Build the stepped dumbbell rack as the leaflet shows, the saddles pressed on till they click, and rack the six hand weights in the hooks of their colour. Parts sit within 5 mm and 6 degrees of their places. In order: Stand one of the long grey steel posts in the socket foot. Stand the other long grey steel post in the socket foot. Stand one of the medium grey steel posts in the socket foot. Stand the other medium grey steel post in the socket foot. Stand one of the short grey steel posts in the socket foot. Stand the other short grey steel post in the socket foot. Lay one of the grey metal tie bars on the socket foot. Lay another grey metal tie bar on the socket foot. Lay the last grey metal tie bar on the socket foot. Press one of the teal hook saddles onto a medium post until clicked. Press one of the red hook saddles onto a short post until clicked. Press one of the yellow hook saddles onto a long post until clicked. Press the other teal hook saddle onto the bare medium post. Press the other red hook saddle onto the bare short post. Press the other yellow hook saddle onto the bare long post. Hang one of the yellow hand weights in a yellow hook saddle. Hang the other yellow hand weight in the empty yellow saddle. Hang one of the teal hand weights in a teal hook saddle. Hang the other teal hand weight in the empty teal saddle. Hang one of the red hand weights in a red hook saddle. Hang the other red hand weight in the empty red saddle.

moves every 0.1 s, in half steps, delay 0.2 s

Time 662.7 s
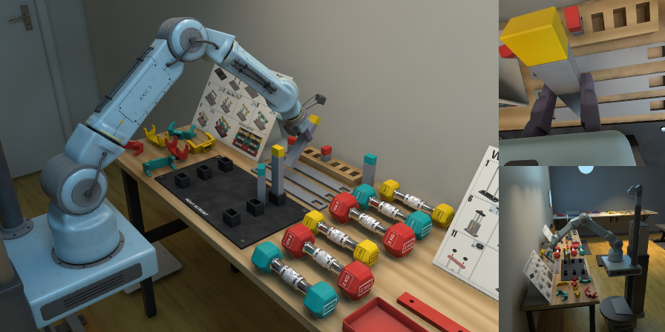C528 R538655576544582537564500423029e458567528

R440492494509500489500
R440490494509500489500
R427490498511502485500
R412488502515502480500e513488449
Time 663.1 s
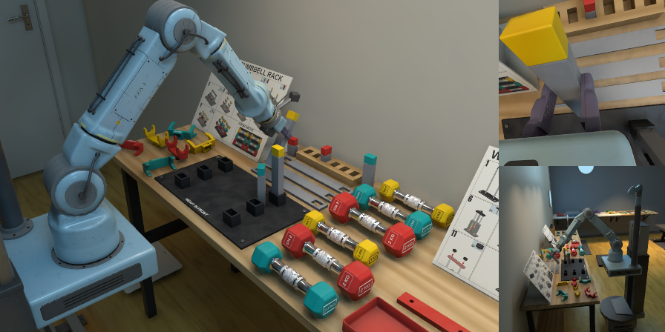C528 R523652574552574542564499423029e456556513

R403488509518500477500e506494470
R404486516522500474500e495498502
R405486525522500474500
R422488526518500477500
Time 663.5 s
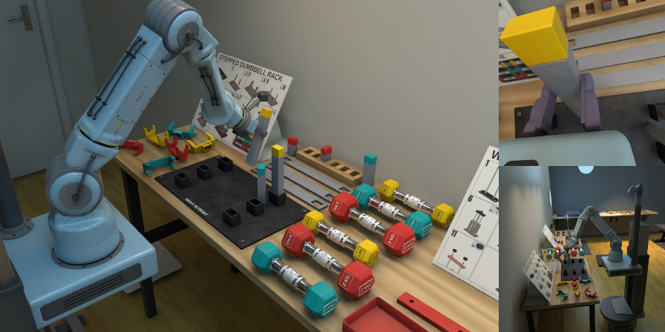C528 R504649575563560550563499422029e458553503

R437492526515500480500
R443494528515502480500e517530537
R449500524514502482500e556556521
R460512518513500484500e593584506
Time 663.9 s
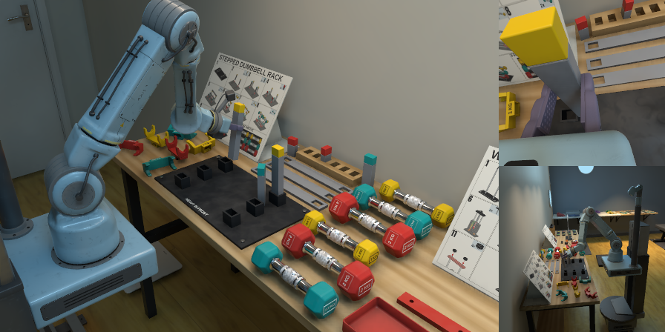C528 R488647580571542556562499422029e456554510

R470518514513500486500e606610501
R481514509509500489500e581594499
Re538548498
R499498502
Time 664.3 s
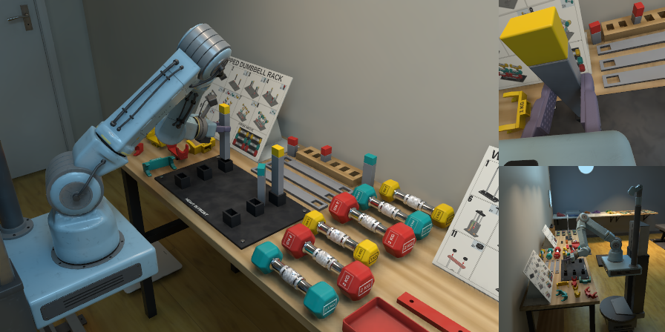C528 R479650584575529559562500421029e472570512

hold
hold
R500502500
R502506501503500499500e513520499
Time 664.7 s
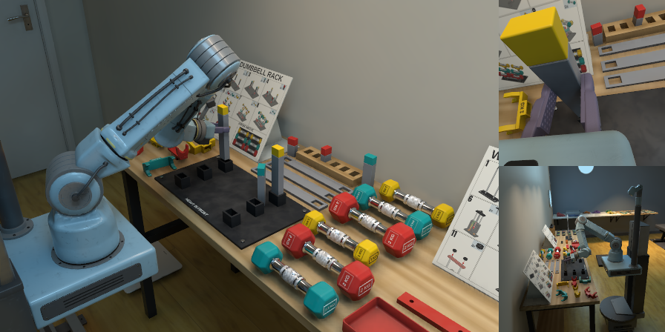C528 R479650585576527559562500421029e477576512

R501508503503500497500e522530499
R502510501e517526501
R499510502e513518501
R500512500e511518500
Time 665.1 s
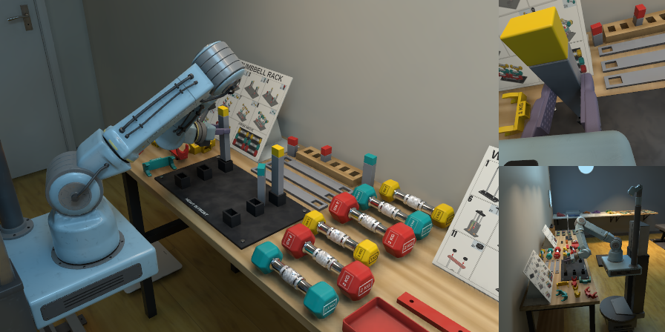C528 R479651585576525560562500421029e479580512

R500512500e510516502
R500500500e500498500
Re496492498
hold
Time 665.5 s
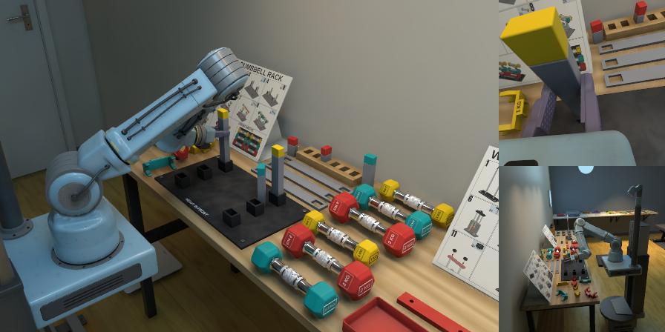C528 R479654585576526560562500421029e481583512

hold
hold
hold
R500494500
R501490498502498501500e508504486
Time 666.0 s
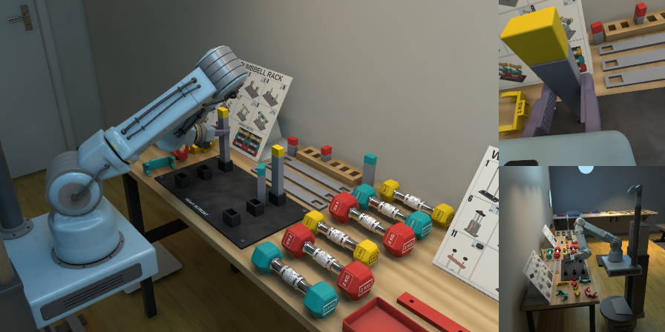C528 R479652585576525560562500421029e481582512

R501492498e510508487
hold
hold
hold
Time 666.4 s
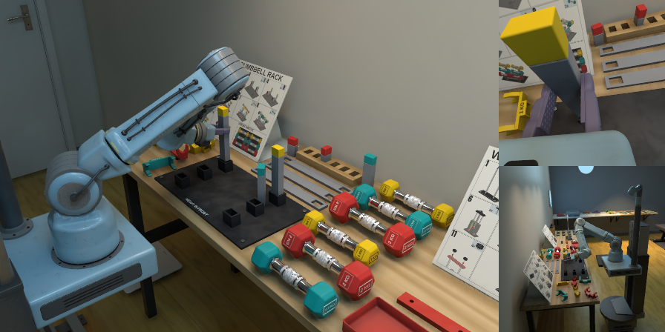C528 R479651585576525560562501422029e482583510

hold
Re503506497
R500500500e511518494
R500504500e513520495
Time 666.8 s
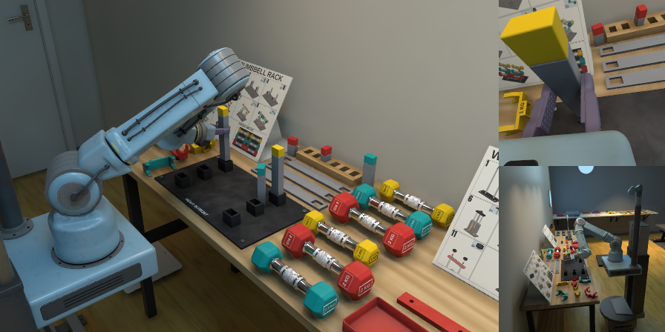C528 R479651585576525561562501422029e482583510

R500508500e512522498
R500512500e510522502
R500512500e510520502
R500498500e498498499
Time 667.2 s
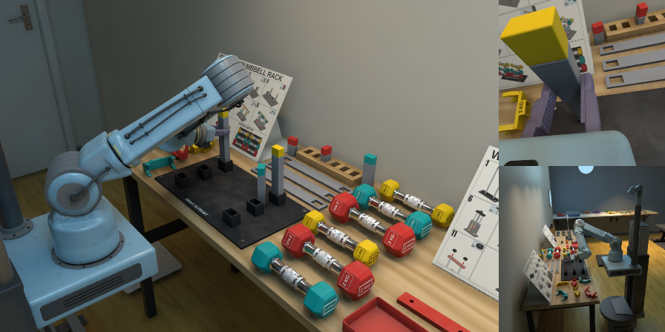C528 R479652585576525560562500422029e485587509

R500492500
hold
hold
hold
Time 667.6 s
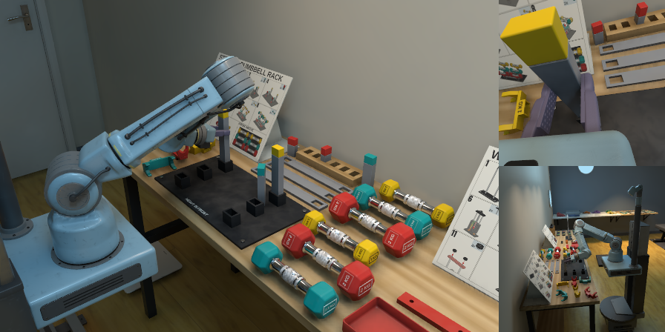C528 R479653585576525561562500422029e485587509

hold
R500492500e502502494
R498488499501500498500e506506492
R498490499e505506493
hold
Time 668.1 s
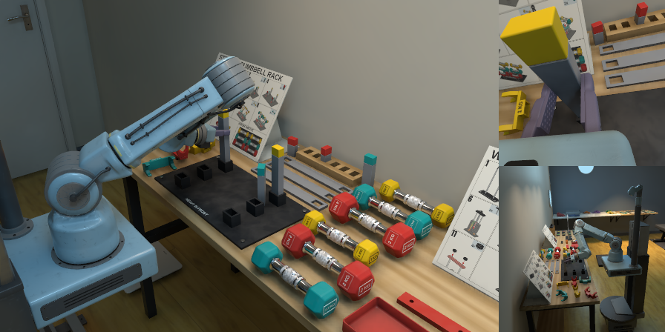C528 R479652585576525560562500422029e485587509

hold
hold
R500502500
R500508500e509516499
R500510500e514524497
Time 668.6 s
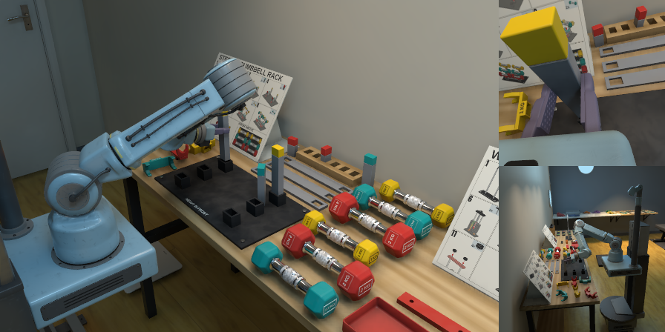C528 R479651585576524561562500422029e486588508

Re510516498
R500500500
hold
hold
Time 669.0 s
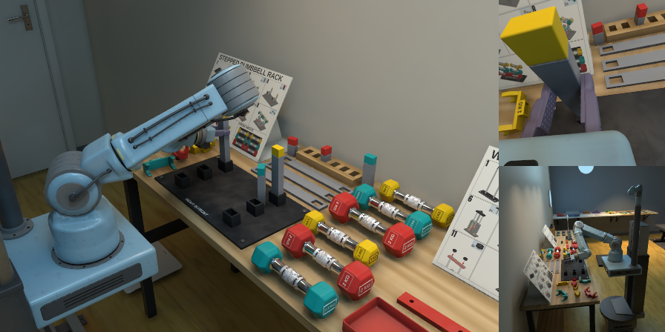C528 R479652585576525560562500422029e488592508

R500500500
R500504500e504514500
R499508502e512526497
hold
hold
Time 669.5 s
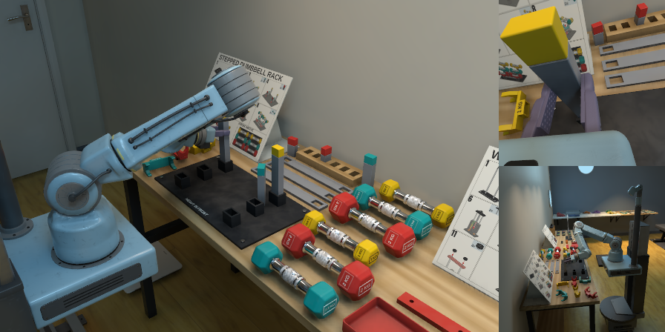C528 R479653585576525560562500422029e488593508

R500502500
R500518500e516536498
R500532500e526568496
R502532501e525568493
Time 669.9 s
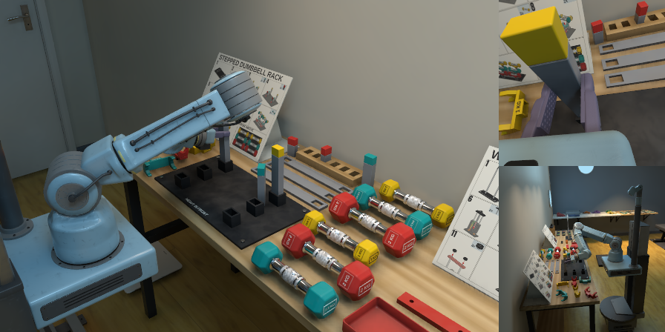C528 R479654585576525560562500422029e489595507

R500522500e515548495
R500512500e507526499
hold
hold
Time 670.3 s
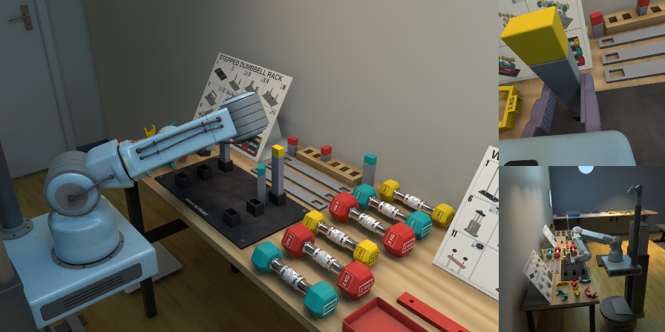C528 R479660585576525560562500422029e494608507

hold
R500500500500500500510e504510495
R501498498e506518492
Re505514493
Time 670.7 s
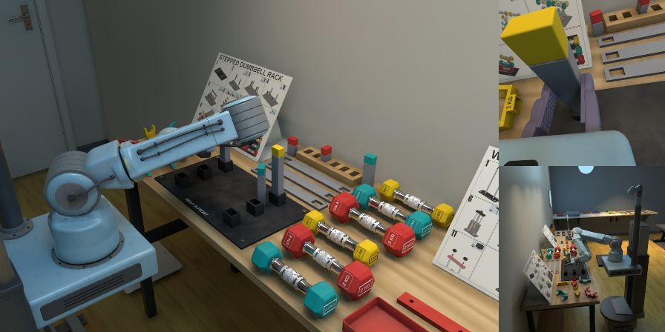C528 R479661585576525560562500422029e494609507

hold
hold
hold
hold
hold
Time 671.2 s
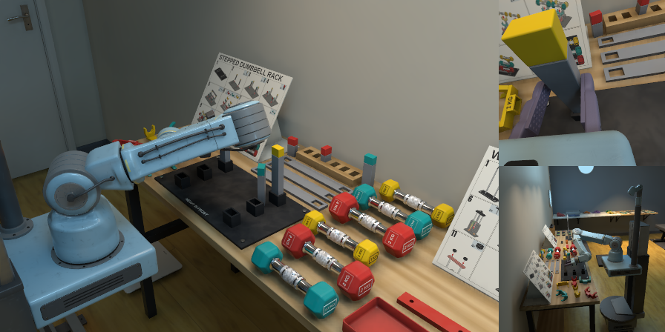C528 R479660585576525560562500422039e495611505

R483494484e508534490
R469488465497500501500e521566472
R492486442489492506500e526542422
R519484428478484510500e521478379
R536482424476480511500e508438356
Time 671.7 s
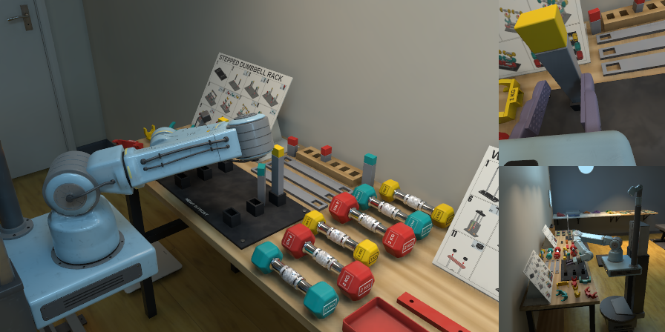C528 R475659580575527561563499423039e497618503

R539486432477478512500
R542488437479478513491
R542488435480478511500
R542488437480476511500e460450362
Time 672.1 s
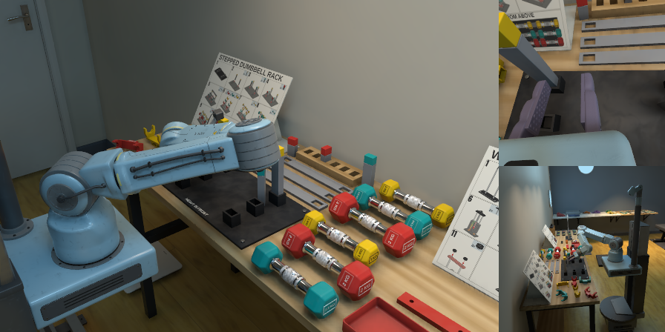C528 R483656564562543565574493433039e499610474

R542488437482474512500e450450371
R539488438485474511500e443448387
R538488440486476512500e438442409
R537490444486476512500e435430433
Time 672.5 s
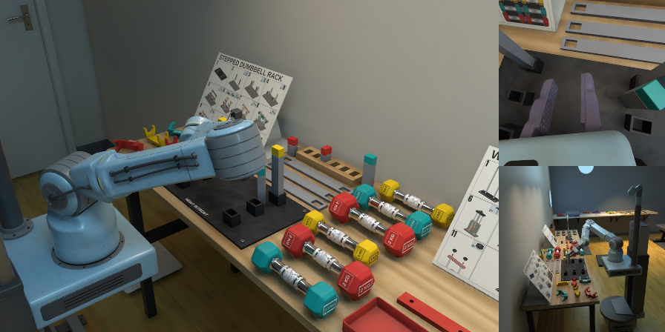C528 R491653551546557568585491449030e491598445

R527492457490480509500
R519496471495486507500
R514500478496488505500
R515498480497490503500
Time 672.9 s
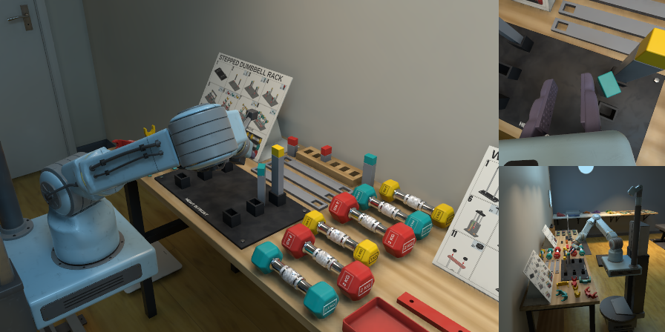C528 R498651540531565569593494464030e478585431

R513500479496490505500
R513500479496490505500e466436529
R511502483496490505500
R513502479496490505500e453406591
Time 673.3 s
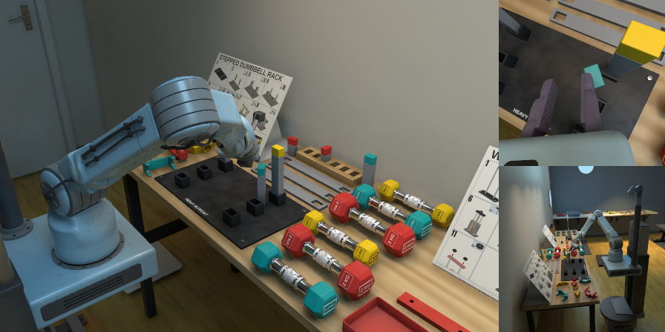C528 R501651535524567570596496471030e472574432

R518498477498488504500e456414601
R519504469498482506500e473446584
R519510471498482506500e491478553
R510508482e500496522
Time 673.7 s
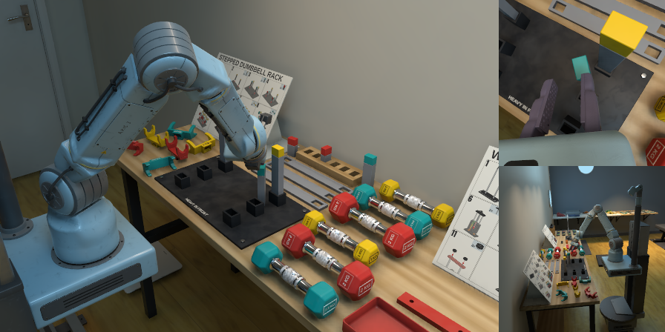C528 R504650530516569570598498480030e463556448

R502502494499498502500e500498504
hold
hold
hold
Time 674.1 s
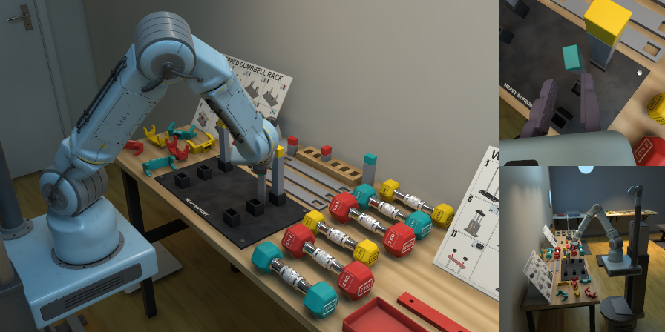C528 R506652527509571570599500486030e462553455

R502516516
R504530532
R507538540
R506536537
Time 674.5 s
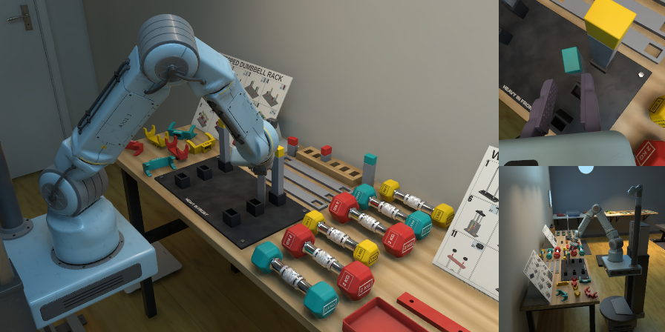C528 R506654529509571570599501486030e463555455

R502530531
R498520521
R496508509
hold
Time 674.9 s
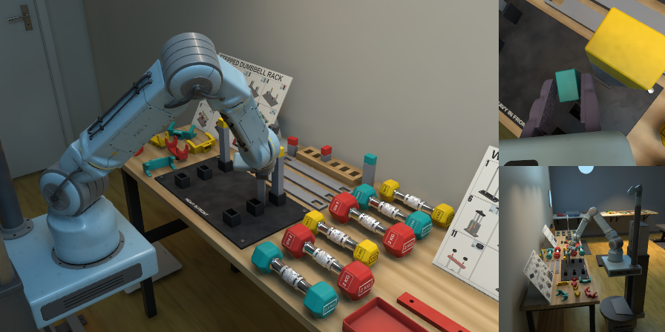C528 R507661537509571570599501486030e472563456

hold
R500500500500500500470
hold
hold
hold
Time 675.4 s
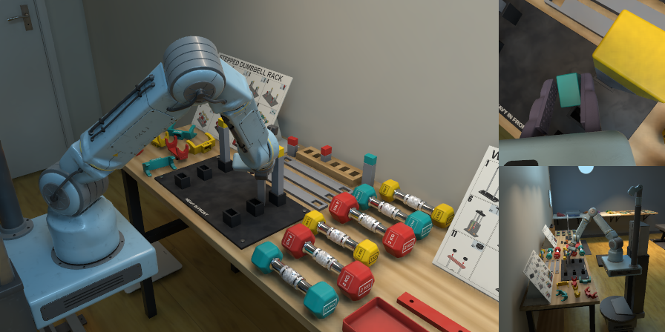C528 R507662538509571570599500486028e473564456

hold
hold
hold
hold
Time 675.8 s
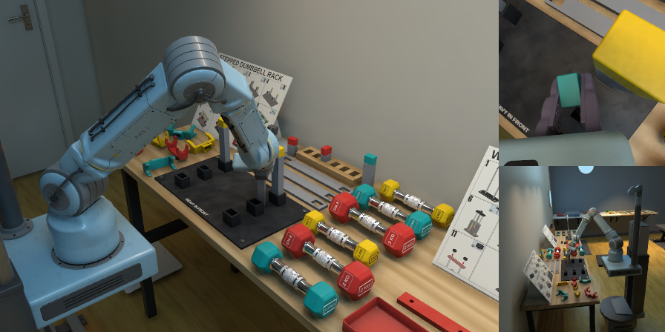C528 R507662538509571570599501486019e473564456

R497474503498494499500
R486450512496486500500
R453444539494472500500
R425458564492460499500
R410470579494456500500
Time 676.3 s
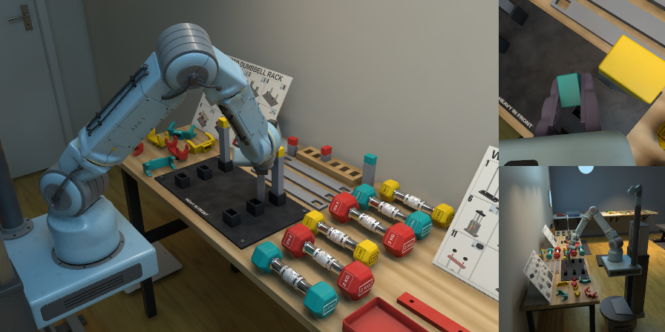C528 R505657539506572570600500491019e468557463

R403478585497456501500e483486560
R402486583499456502500e495498552
R402490584501456503500
R405494582503458503500
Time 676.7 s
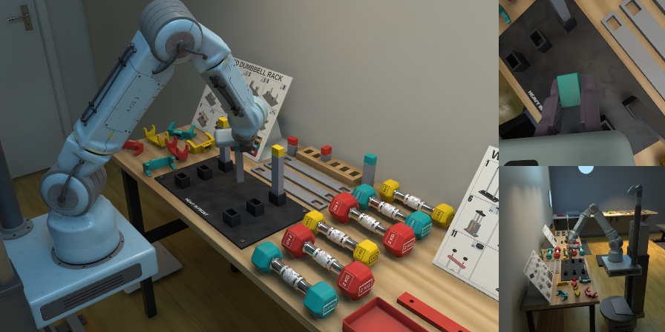C528 R487650554485574565598500522019e461551478

R408498579507460503500
R429510561507466503500
R451518540506474502500
R474514520504486502500
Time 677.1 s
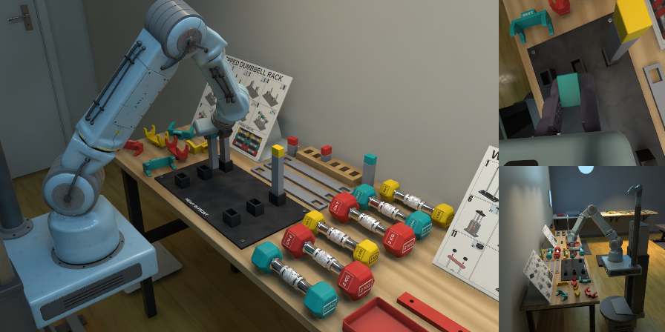C528 R467648572464573559586501551019e462552489

R492504508
hold
hold
hold
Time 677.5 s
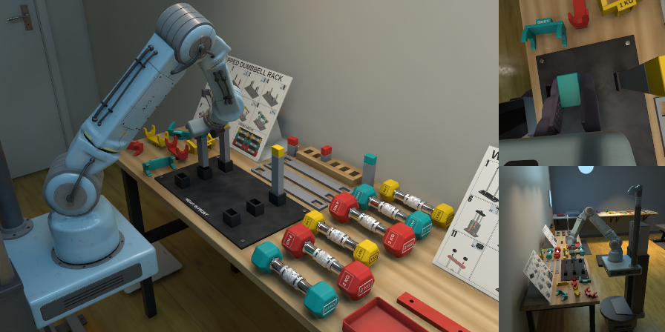C528 R460651578456571556579500561019e465556494

R501504498
R501508498499500502500
R502512501
R502512501
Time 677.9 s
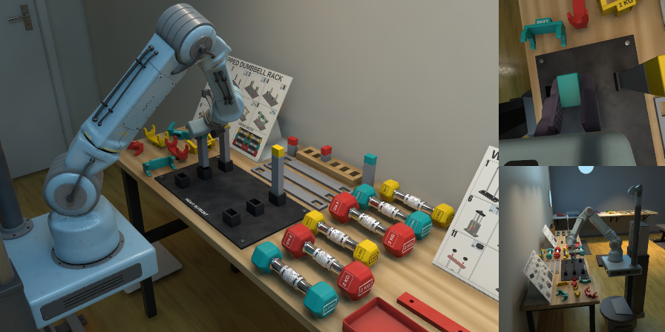C528 R460652578456570556579500561019e466556494

R500512500
R498510499
R500510500
R500504500
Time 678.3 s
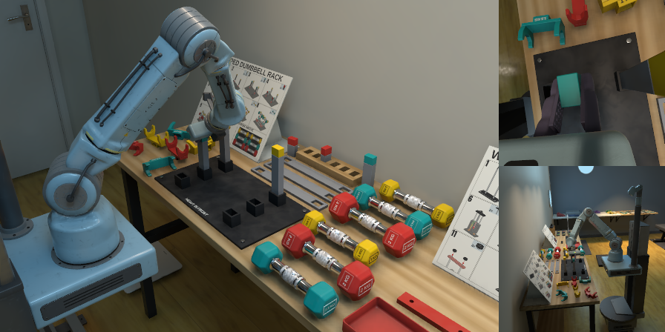C528 R460654578456570556579501561019e467558495

hold
hold
R500518500
R500534500
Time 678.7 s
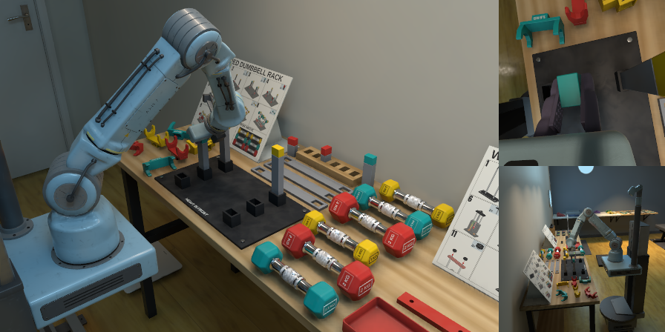C528 R460655578456570556579501561019e468559495

R502534501
R500522500
R500512500
hold
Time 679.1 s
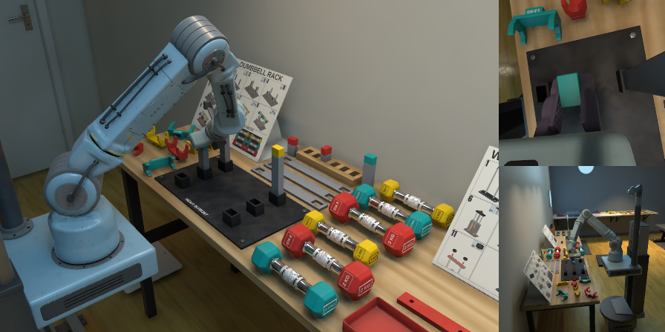C528 R460661578456570556579501561019e472563496

hold
R502500501500500500510
hold
hold
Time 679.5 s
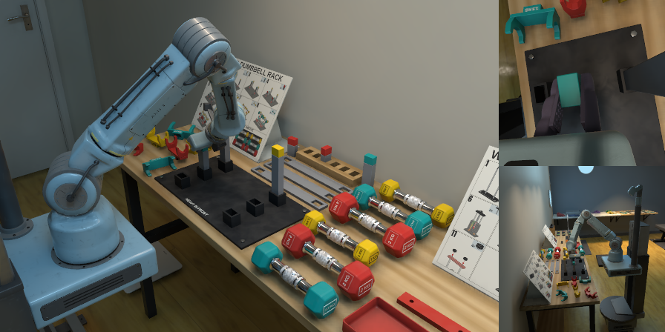C528 R460662578456570556579501561019e473564497

hold
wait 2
R505476493e489486485
R517452485500502500500e475468477
R549450477494512500500e465460481
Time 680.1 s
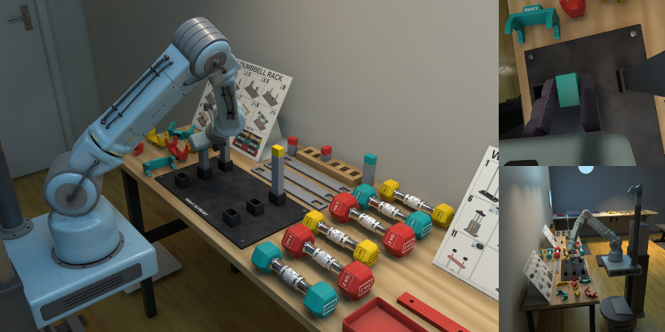C528 R461662578456570556579501561029e473564497

R583464474486522498500
R606480471481530499500
R615488470481536499500
R621490471484538497500
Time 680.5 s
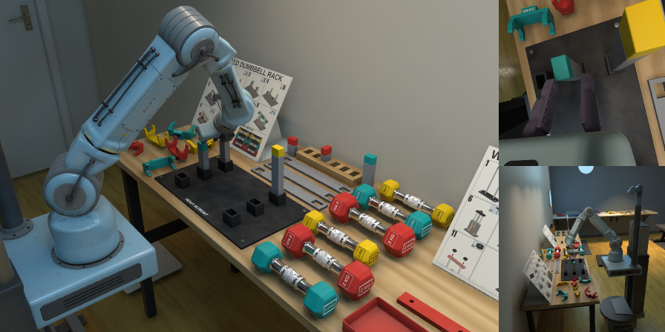C528 R471653573461574555584504554029e466557493

R623490471484540496500
R623490471486540496500
R621490471486540496511
R623490469489542495500
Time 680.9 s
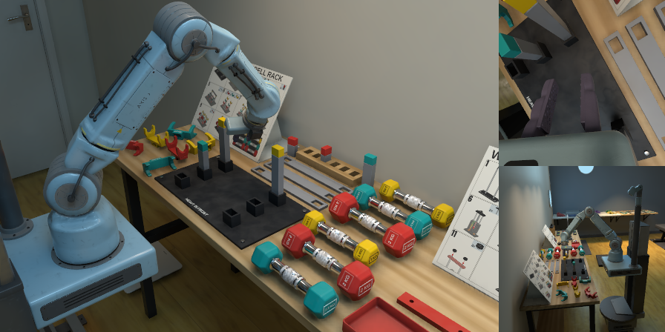C528 R497650566478581554596508528029e464555495

R621490471492542494500e520520509
R623490471495542496500
R623490469498542495500
R623490471499544493500
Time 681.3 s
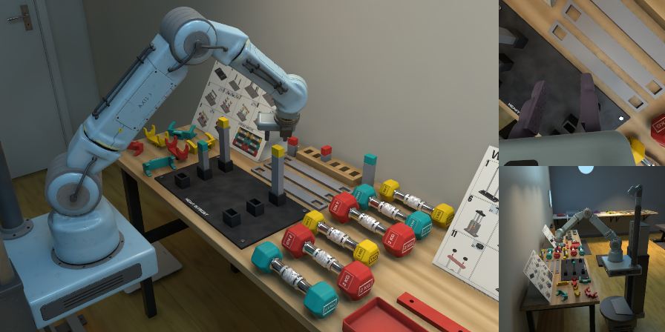C528 R523648560496586550600506497040e467559498

R623492469499544493500
R623496469502544494500
R623500469505544493500
R621512471508544490500
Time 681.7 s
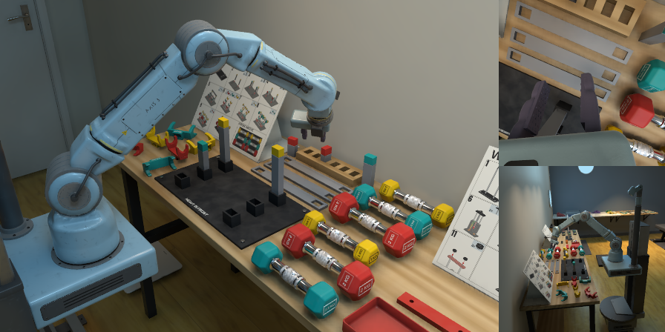C528 R550646553515587547594502466040e473566501

R613524474508544490500
R579538481508536492500
R548544490507526494500
R521532496504514495500
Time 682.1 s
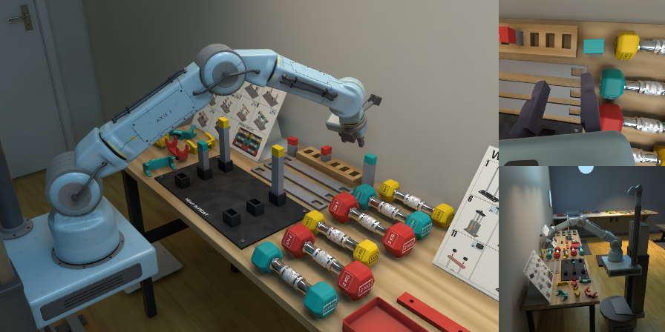C528 R575648546534584543578500437040e482580504

hold
hold
hold
R505518509
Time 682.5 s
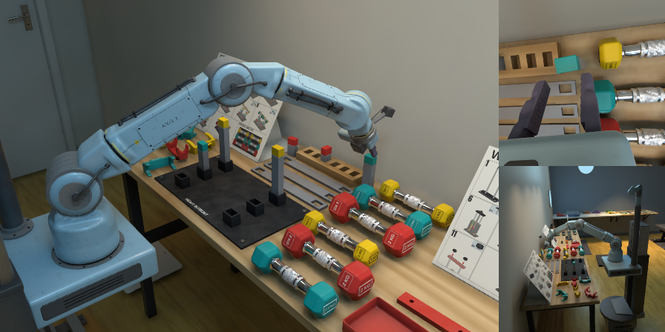C528 R581654545541582540570500428040e485585505

R513536516501502498500
R519546521
R519544521
R515534517
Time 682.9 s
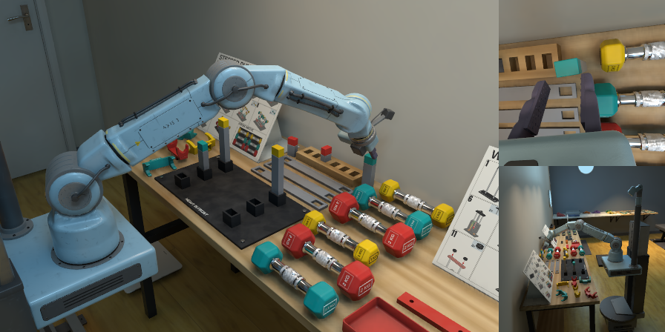C528 R583657547542581540569500428040e486588506

R508522512
R504508506500500500500
hold
hold
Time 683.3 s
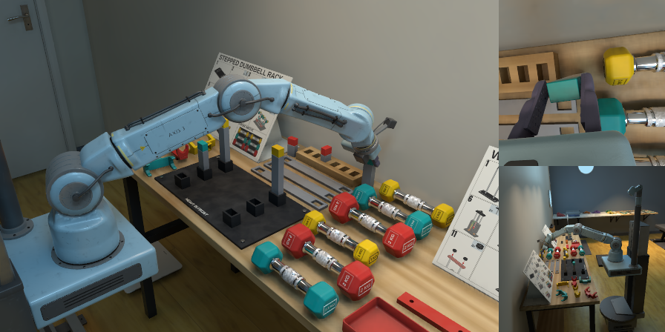C528 R586665550542581540569500428040e489597509

R500498500500500500460
hold
R500500500
hold
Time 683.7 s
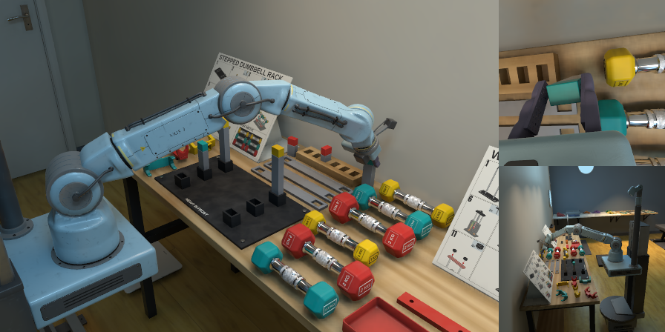C528 R586665551542581540569500428038e490597509

hold
hold
hold
hold
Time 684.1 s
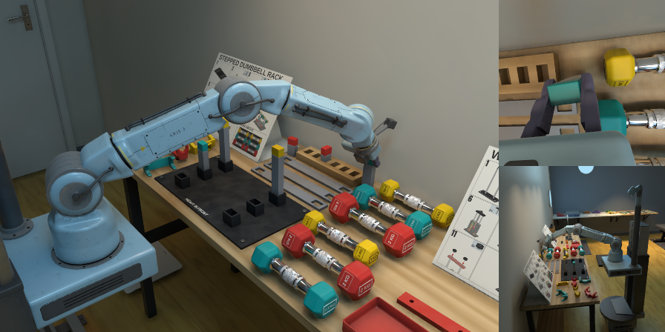C528 R586665551542581540569500428029e490597509

R488476497
R474450494500502500500
R452424486
R432416480500502500500e444388479
R422408478500504500500e434386477
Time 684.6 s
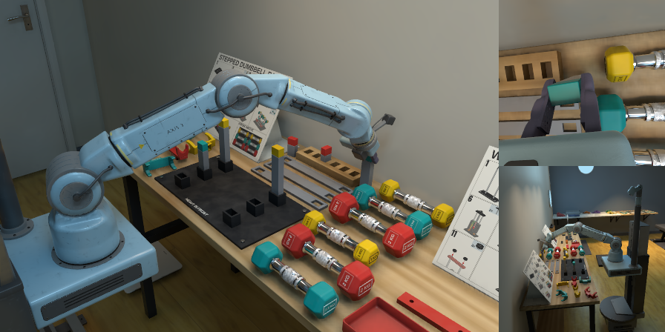C528 R583660550543581540569500427029e487591509

R421408477499504502500
R419414477
R414418472499502502500
R407424468500504500500
